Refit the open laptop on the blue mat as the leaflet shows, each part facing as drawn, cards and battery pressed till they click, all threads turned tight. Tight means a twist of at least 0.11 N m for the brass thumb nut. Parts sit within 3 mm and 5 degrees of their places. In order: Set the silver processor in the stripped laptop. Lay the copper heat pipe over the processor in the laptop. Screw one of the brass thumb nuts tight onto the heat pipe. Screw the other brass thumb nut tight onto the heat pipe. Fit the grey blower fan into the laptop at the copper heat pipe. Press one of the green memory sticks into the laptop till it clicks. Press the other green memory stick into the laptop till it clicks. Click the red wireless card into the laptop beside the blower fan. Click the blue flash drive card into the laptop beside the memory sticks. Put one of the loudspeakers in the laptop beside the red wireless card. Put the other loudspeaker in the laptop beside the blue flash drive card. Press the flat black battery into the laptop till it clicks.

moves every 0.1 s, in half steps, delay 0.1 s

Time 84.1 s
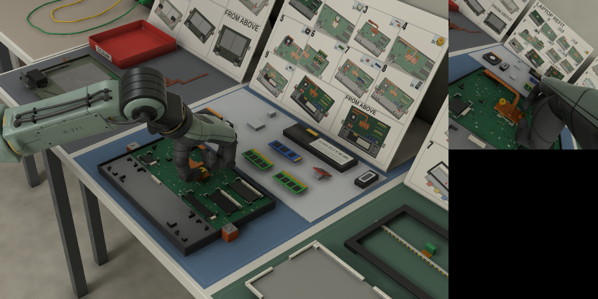C535 R486692498499600500579500561007t521537629i524574631m508552584r487549575e381651477

R506500520t502504499
R481500490t501505499
R456500465t500505499
R470500474t499501500m500500501
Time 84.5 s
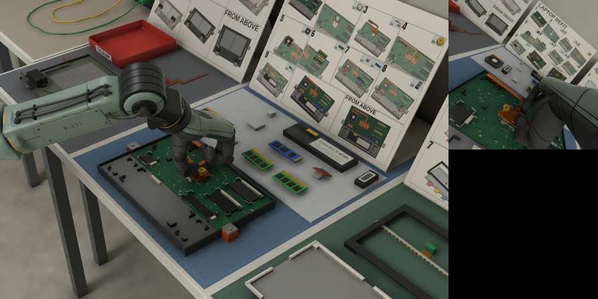C535 R484692500499600500579501561005t524539629i524574631m508552584r487549575e379651477

R503500494t498499500i499500500m500500503r500500502
R521500498t498498500
R522500492
R518498481t500499500
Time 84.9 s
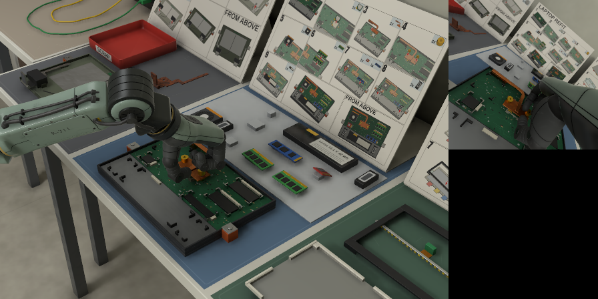C535 R482692497499600500579500562004t522540628i524573631m508552587r487549577e377651477

R509498475
R497500475i500498499
R493502482i501496498
R518502512
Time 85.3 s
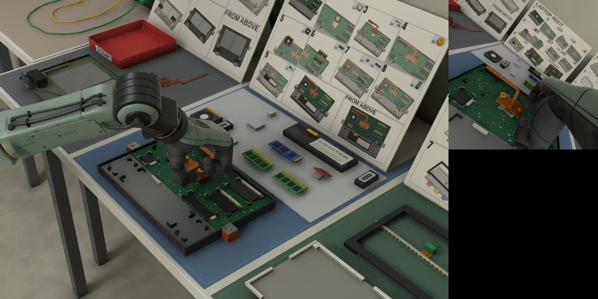C535 R484691493500600500579500561007t522539628i523578632m508552587r487549577e379651476

R544502537i501494497
R529498528
R497498507i500500501m500500501r500500501
R479500504
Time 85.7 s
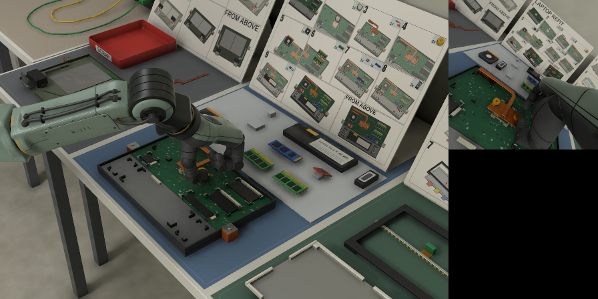C535 R489692497499600500579501561007t521536629i524572629m508552587r487549577e385650476

R478500510t502502499
R485500517t503502499i500501500
R492502521
R497502514
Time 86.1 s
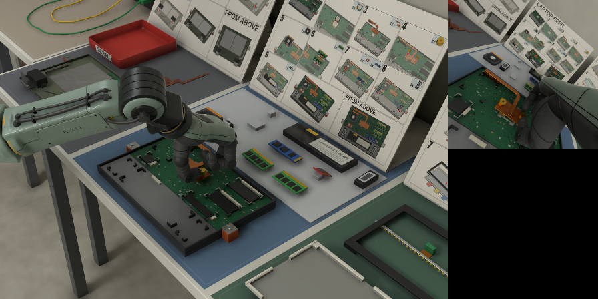C535 R486692498500600500579500561007t521537629i524573631m508552588r487549578e381651477

R501500506t502504499
hold
Rt501505499
Rt500504499
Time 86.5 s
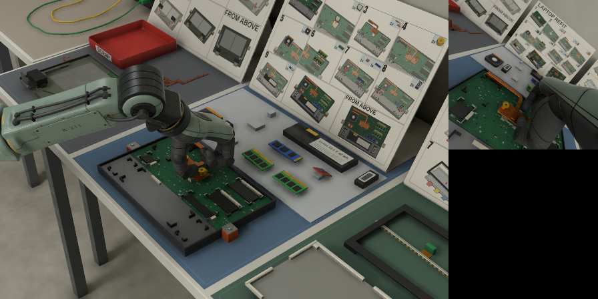C535 R485692500499600500579500561007t524537629i524574631m508552588r487549578e380651477

Rt499504499
hold
R504500503
R508500510t499504499
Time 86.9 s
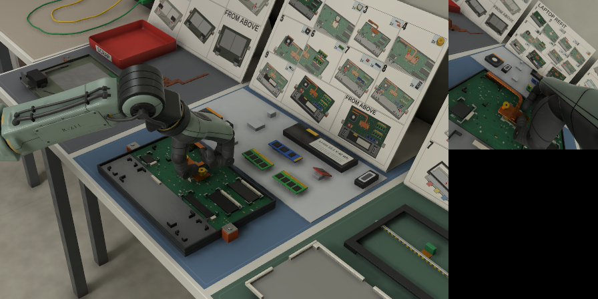C535 R485692500499600500579500561006t524538629i524574631m508552588r487549578e380651477

R506498511
R480498488t498504499
R458500466
R474500475t499500500
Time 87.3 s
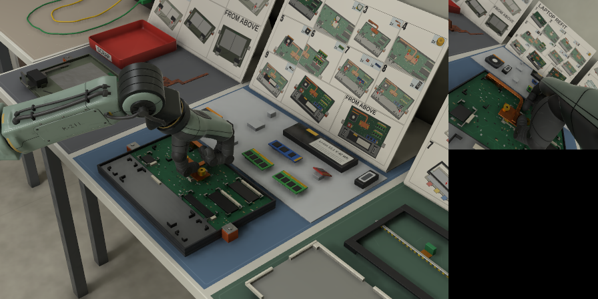C535 R484692500500600500579500561003t523541628i524574631m508552588r487549578e379651477

R505500495t500498500m500500501r500500501
R521500498t501497501
R524500490
R520498479i499502501
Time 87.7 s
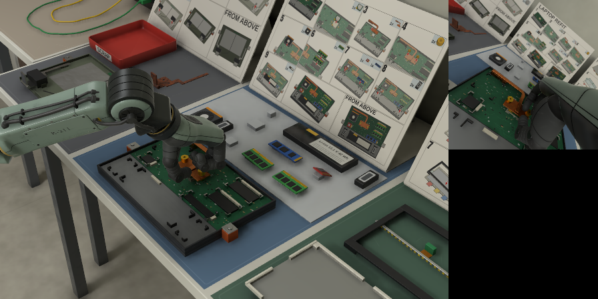C535 R481692498499600500579501562003t522540628i525572630m508552589r487549579e377651477

R514498468t500499500
R502502468i499498500
R497502481
R521500516i500495499
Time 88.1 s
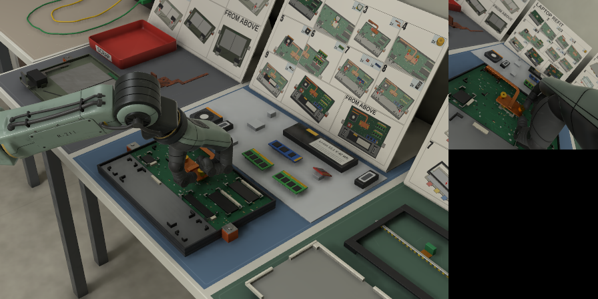C535 R484692493500600500579500561007t523539629i523578632m508552589r487549579e379651476

R544500539i500495498
R528500526
R497500506i500500499
R479500504t501504499i500501500
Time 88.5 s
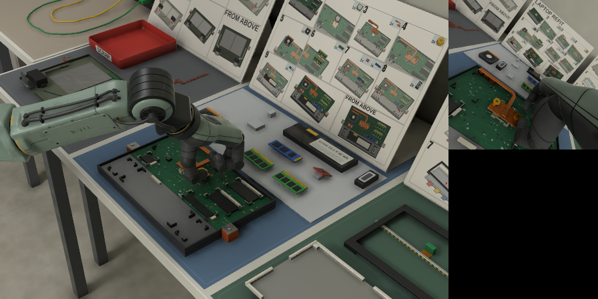C535 R489692497499600500579501561008t521536630i524573630m508552589r487549579e385650476

R478500510t502503499
R485500517
R494500523t503503499
R504500523
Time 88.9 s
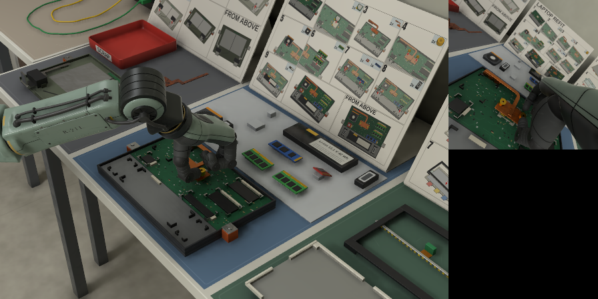C535 R486692498500600500579500561007t521537629i524574630m508552589r487549579e381651477

R505500517
R478500488t501505498
R456500465t500505498
R474500477t499501500
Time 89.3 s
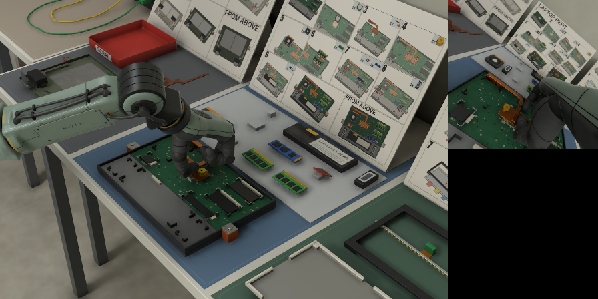C535 R484692500499600500579500561005t524539628i524574630m508552589r487549579e379651477

R505500495t499498501
R521502498t499498501
R524500490
R520498479
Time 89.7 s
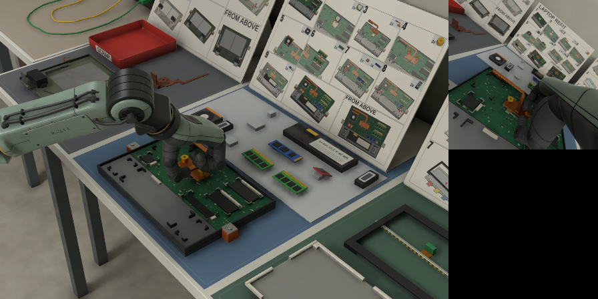C535 R481692498499600500579500562004t523539629i525572629m508552589r487549579e377651477

R514498468i498503502
R502502466
R498502479
R522500514i500495499
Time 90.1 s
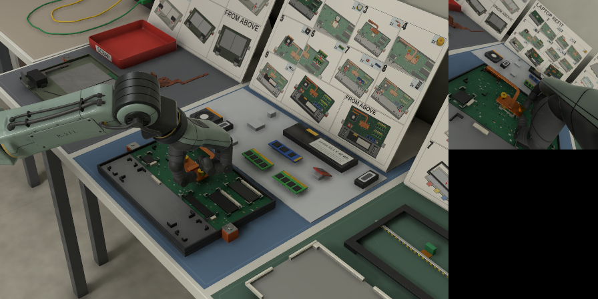C535 R484692493500600500579500561007t523539629i523578632m508552589r487549579e379651476

R544500539
R528500526r500499501
R497500506i500500499m500500501
R479500504
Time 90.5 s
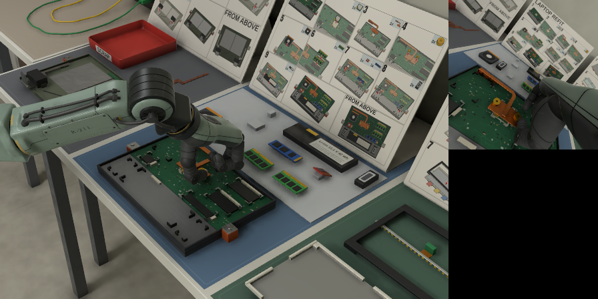C535 R489692497499600500579501561008t521536630i524574631m508552589r487549579e385650476

R477500512t502503499
R484500519
R494502521t503503499
R504502523
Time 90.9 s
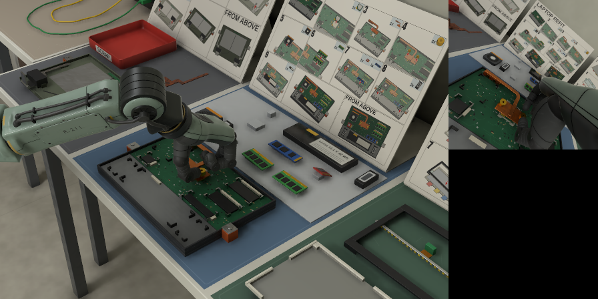C535 R486691498500600500579500561007t521537629i524574630m508552590r487548580e381651477

R505502517t503505498
R479502490t502507498
R455500467t501505498
R472500476t499501500
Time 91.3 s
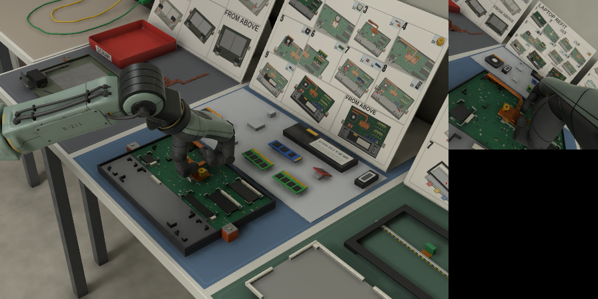C535 R484692500499600500579501561005t524539628i524574630m508552590r487548580e379651477

R503500494t498498501
R514500503i500499500
hold
R505500497
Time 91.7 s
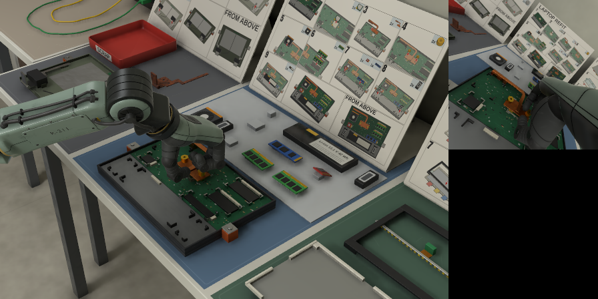C535 R481692498499600500579500562004t522539629i524573630m508552590r487548580e377651477

Rt500499500
R505500497
R512500492i500501501
R519500487
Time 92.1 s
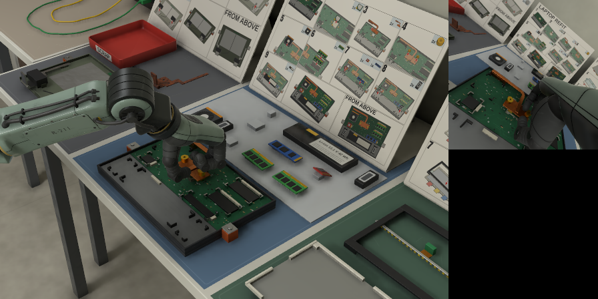C535 R481692498499600500579500562005t522539629i524574630m508552590r487548580e377651477

R518500479i499502501
R516498470
R502502468i499498500
R498502479i500496499
